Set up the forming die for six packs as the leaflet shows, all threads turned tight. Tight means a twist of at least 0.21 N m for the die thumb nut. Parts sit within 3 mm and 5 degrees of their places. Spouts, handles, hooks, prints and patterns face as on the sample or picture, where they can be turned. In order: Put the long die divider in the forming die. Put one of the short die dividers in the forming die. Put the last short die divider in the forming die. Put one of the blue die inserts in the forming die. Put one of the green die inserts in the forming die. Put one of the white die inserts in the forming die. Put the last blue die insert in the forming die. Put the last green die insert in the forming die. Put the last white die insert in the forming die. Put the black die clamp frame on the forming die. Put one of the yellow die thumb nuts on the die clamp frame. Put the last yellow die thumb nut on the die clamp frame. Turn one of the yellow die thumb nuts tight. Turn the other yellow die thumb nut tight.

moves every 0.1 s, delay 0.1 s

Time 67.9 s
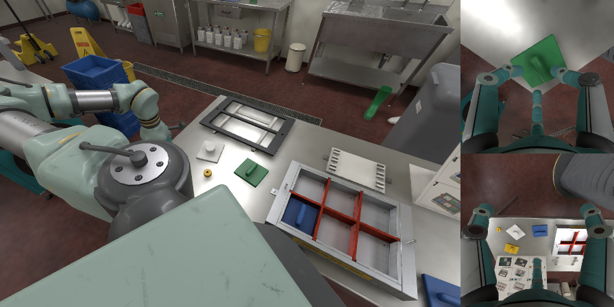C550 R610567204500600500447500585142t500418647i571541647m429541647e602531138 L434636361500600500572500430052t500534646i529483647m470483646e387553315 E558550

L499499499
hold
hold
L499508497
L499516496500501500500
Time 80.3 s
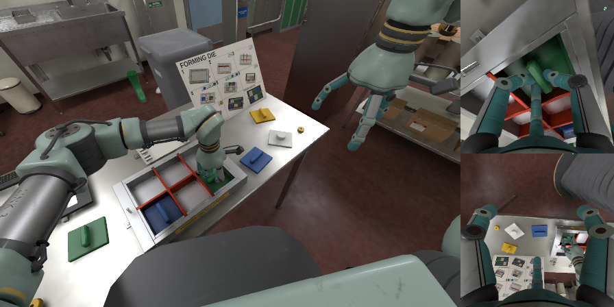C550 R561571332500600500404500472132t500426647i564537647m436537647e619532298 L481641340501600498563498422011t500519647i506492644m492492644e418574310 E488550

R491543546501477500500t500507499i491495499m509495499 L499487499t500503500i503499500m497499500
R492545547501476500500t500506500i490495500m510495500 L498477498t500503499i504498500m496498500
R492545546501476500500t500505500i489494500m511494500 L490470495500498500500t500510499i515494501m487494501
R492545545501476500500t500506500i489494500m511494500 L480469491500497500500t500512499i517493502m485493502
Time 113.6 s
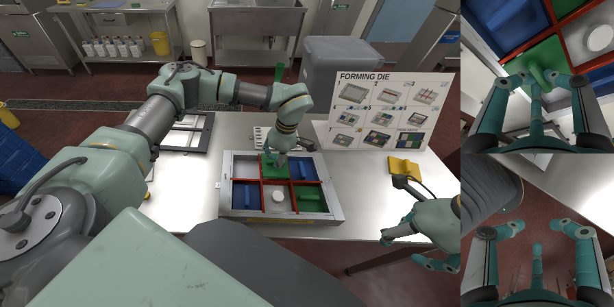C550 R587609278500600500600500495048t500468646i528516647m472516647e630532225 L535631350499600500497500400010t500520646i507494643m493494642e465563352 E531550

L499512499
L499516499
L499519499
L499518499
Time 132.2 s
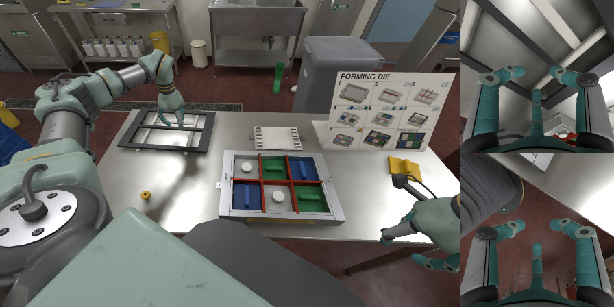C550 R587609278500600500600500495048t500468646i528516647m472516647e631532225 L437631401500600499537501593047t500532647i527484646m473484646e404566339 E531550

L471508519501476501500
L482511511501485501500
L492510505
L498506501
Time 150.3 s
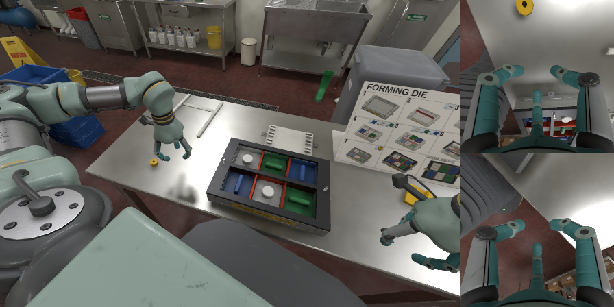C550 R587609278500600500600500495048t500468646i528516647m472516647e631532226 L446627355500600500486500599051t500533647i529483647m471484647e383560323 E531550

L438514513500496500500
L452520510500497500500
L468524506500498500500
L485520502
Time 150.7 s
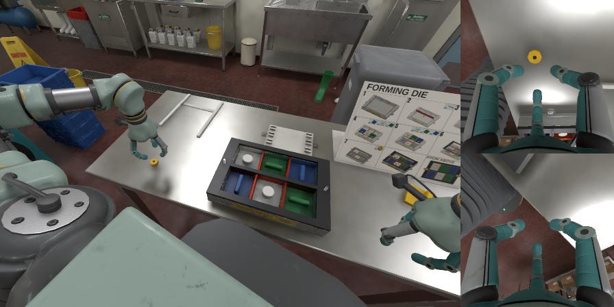C550 R587609278500600500600500495048t500468646i528516647m472516647e631532226 L424631360501600500482500598051t500533647i529483647m471484647e375555312 E531550

L494513500
L499505499
L501502499
hold
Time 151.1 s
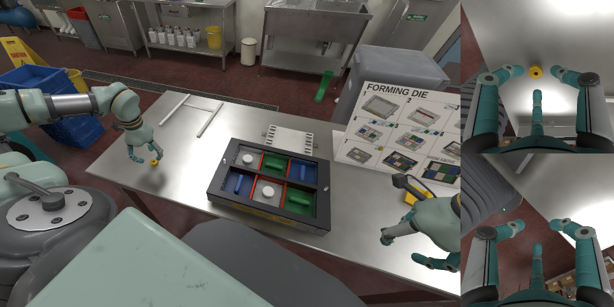C550 R587609278500600500600500495048t500468646i528516647m472516647e631532226 L420637361501600500481500598051t500533647i529483647m471484647e375556311 E531550

hold
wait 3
L501498498
L502498497
hold
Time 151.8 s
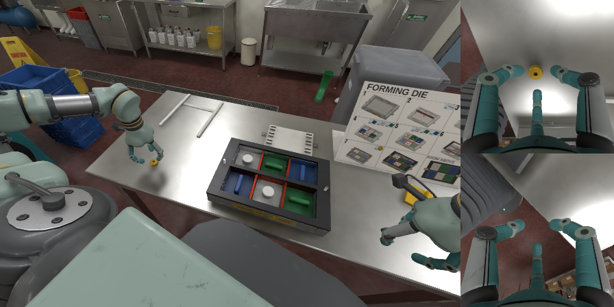C550 R587609278500600500600500495048t500468646i528516647m472516647e631532226 L420638361501600500481500598051t500533647i529483647m471484647e375556312 E531550

hold
hold
L503503497500499501500
L504508495
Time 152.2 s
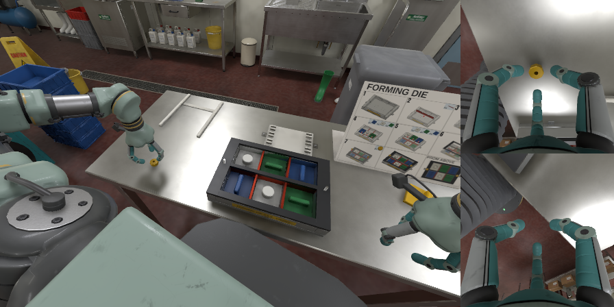C550 R587609278500600500600500495048t500468646i528516647m472516647e631532226 L421638360501600500481500598051t500533647i529483647m471484647e375556312 E531550

L505514495
L502516497
L501516499
L500513499
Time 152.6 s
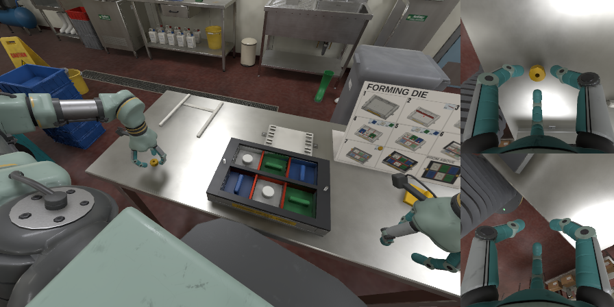C550 R587609278500600500600500495048t500468646i528516647m472516647e631532226 L422643360500600500480500598051t500533647i529483647m471484647e376557313 E531550

L500508498
hold
hold
hold
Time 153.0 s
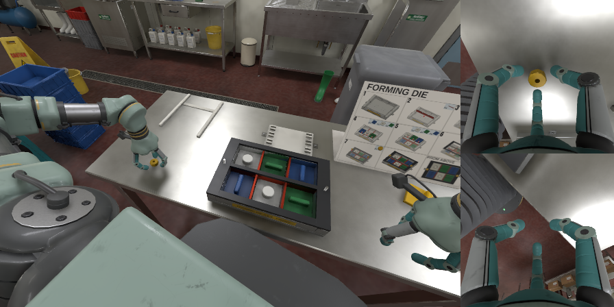C550 R587609278500600500600500495048t500468646i528516647m472516647e631532226 L422646359500600500480500598051t500533647i529483647m471484647e376558314 E531550

Lt500495500i496503500m504502500
Lt500487500i489507500m510506500
Lt500487500i489507500m510506500
Lt500497499i496502499m503502499
Lt500490496i487507494m513507495
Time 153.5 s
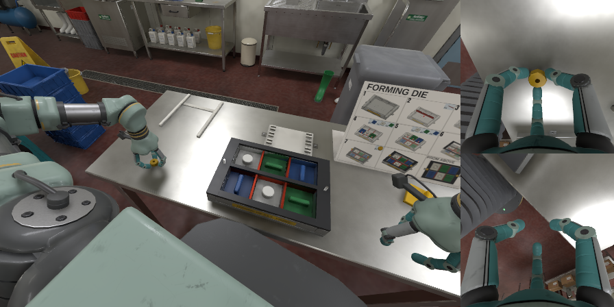C550 R587609278500600500600500495048t500468646i528516647m472516647e631532226 L422646359500600500480500598030t500522647i520489647m479488647e376558314 E531550

Lt500498499i497502499m502501499
Lt500491497i490506496m509505496
Lt500485493i482511490m517510491
Lt500480490i475514485m524513486
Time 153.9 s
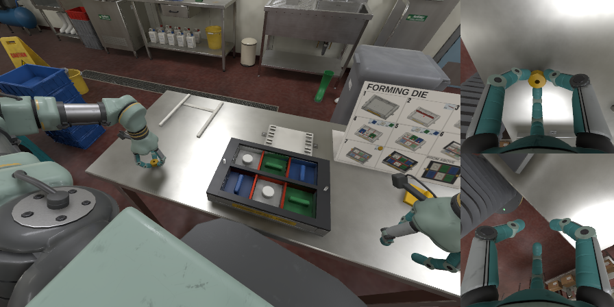C550 R587609278500600500600500495048t500468646i528516647m472516647e631532226 L422646359500600500480500598025t500520646i517490646m482490645e376558314 E531550

L501492499t500482491i477513486m521512488
L501484499t500483492i479513487m520511489
L500473499t500484493i480512488m519510490
L500465499t500485493i481512489m518510490
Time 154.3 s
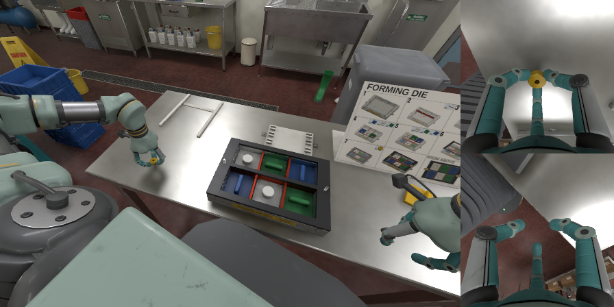C550 R587609278500600500600500495048t500468646i528516647m472516647e631532226 L422643359500600500480500598023t500519645i516490646m483490645e376558314 E531550

L500457499m517510491
L501453498t500486493i483511490m516509491
L500454498t500487494m516509492
L500460498i484510491m515508492
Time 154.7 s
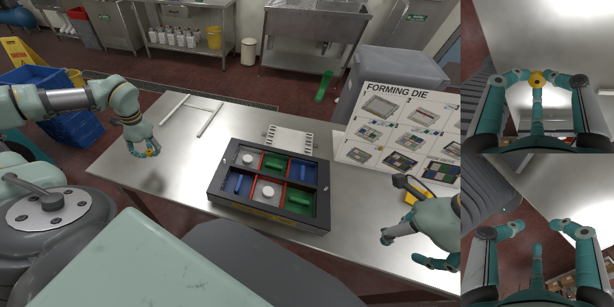C550 R587609278500600500600500495048t500468646i528516647m472516647e631532226 L422629359500600500480500598023t500519646i517490646m483490645e374554311 E531550

L500474499
L500486499
hold
hold
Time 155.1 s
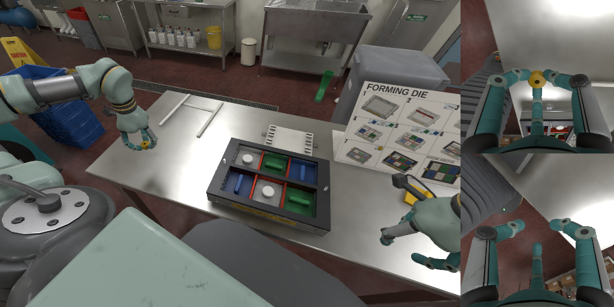C550 R587609278500600500600500495048t500468646i528516647m472516647e631532226 L422621360500600500480500598023t500519646i517490646m483490645e373553309 E531550

hold
L515499497500492500500
L530499495500484500500
L549499493500475500500t500488495i485510492m515508493
L558499492500469500500
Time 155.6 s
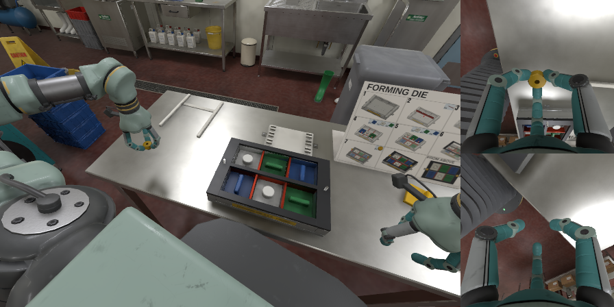C550 R587609278500600500600500495048t500468646i528516647m472516647e631532226 L426621359500600500473500596023t500519646i517490646m483490645e375554312 E531550

L564499491500465500500e533519541
L565499490500464500500m514507493
L566498490501464500500
L565499490500464500500t500488495i486509492m513507494
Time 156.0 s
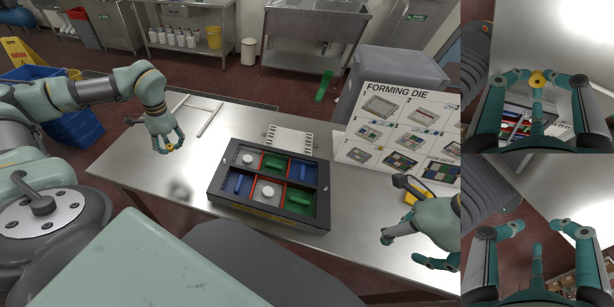C550 R587609278500600500600500495048t500468646i528516647m472516647e631532226 L447621357500600500438500579023t500519646i517490646m483490645e384560324 E531550

L565499490500464499500t500489495i486509493m512507494
L565499491500464499500
L565499491500464499500i487508493m512506494
L563499491500465500500
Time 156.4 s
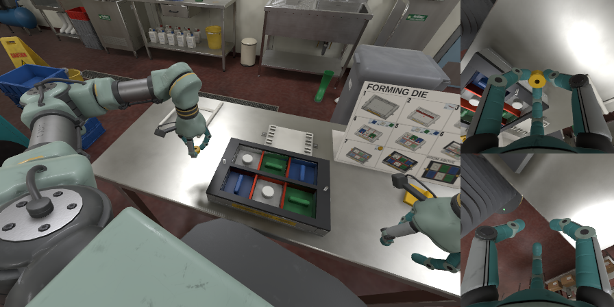C550 R587609278500600500600500495048t500468646i528516647m472516647e631532226 L469621354500600500411500546024t500519646i517490646m483490645e401567337 E531550

L551505492500471500500
L537510494500479500500
L519512496
L507509497500495499500
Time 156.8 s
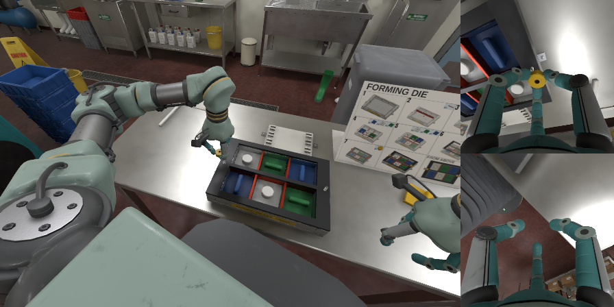C550 R587609278500600500600500495048t500468646i528516647m472516647e630532226 L488623352500600500401500511024t500519646i517490646m483490645e418574345 E531550

L501505499
L499502499t500490496m511506495
hold
hold
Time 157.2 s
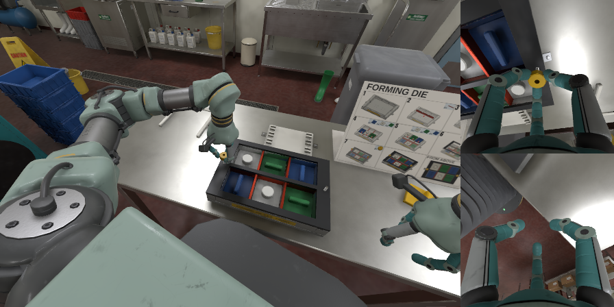C550 R587609278500600500600500495048t500468646i528516647m472516647e631532226 L490626351500600500400500507024t500519646i517490646m483490645e421576345 E531550

hold
hold
L499499499m510506495
L498499499
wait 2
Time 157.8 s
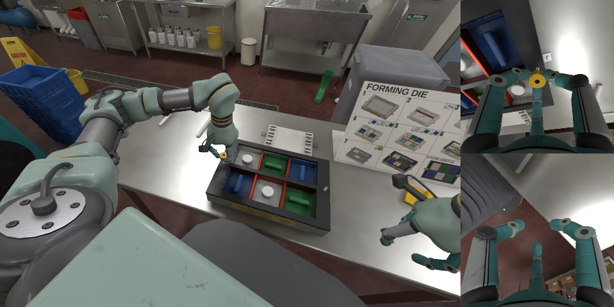C550 R587609278500600500600500495048t500468646i528516647m472516647e631532226 L490626351500600500400500507024t500520646i517490646m483490645e420576345 E531550

hold
L500499500
hold
L500502500
L500505499
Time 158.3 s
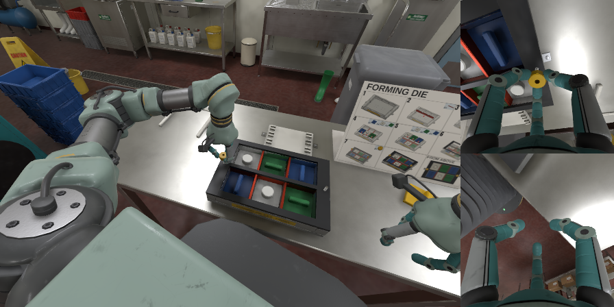C550 R587609278500600500600500495048t500468646i528516647m472516647e631532226 L490626351500600500400500507024t500520646i517490646m483490645e420576345 E531550

L500508499
L500508499
L500507499
L500505499
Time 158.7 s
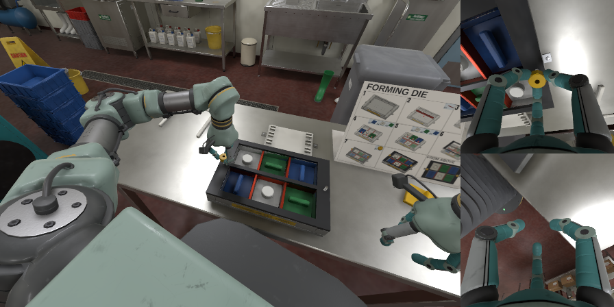C550 R587609278500600500600500495048t500468646i528516647m472516647e631532226 L490629352500600500400500507024t500520646i517490646m483490645e420578345 E531550

hold
Li488508494
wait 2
E492500
E471500
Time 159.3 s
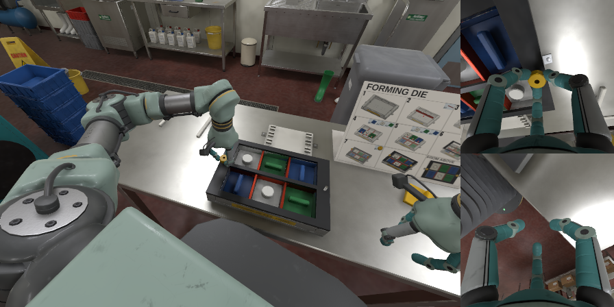C550 R587609278500600500600500495048t500468646i528516647m472516647e631532226 L490630352500600500400500507024t500519646i517490646m483490645e420579345 E531550

E439500
E404500
E376500
E359500
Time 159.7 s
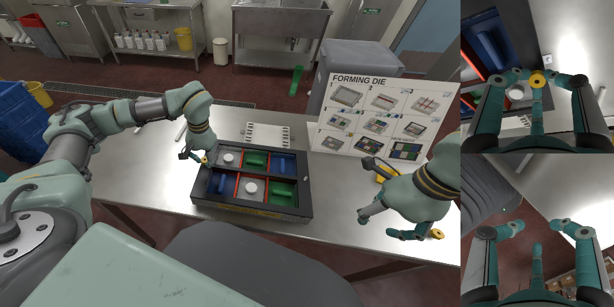C550 R576609295500600500599500515048t500468646i528516647m472516647e629532252 L467630348500600500401500488024t500519646i517490646m483490645e400579328 E520550

L499499499500500501500 E358500
E371500
E397500
L500500499 E433500
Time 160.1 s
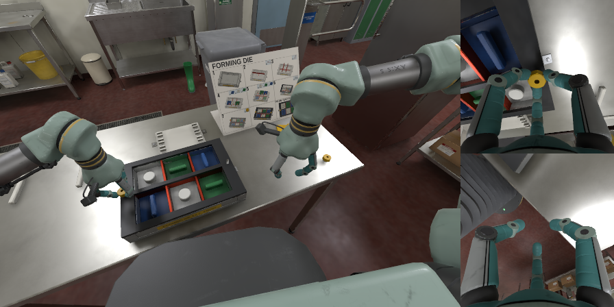C550 R529609328500600500575500566048t500468646i528516647m472516647e596532321 L408630313500600499424500436024t500519646i517490646m483490645e362578260 E487550

hold
hold
hold
hold
